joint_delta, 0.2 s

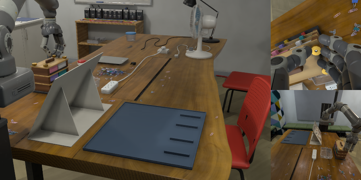R joints -19 58 -4 54 -19 81 20, 754 218 176, 0 0 -100, 88 -47 0, 18, tips 0 -21 175, 30 14 177, 0 21 179, -30 14 176. Torso joints 752. Base. Camera -766 -787 609, 89 30 -35, 32 -95 0

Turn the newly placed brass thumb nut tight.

R475503445499547503743485t500507498i500500500m500492497r500501500 B500500500
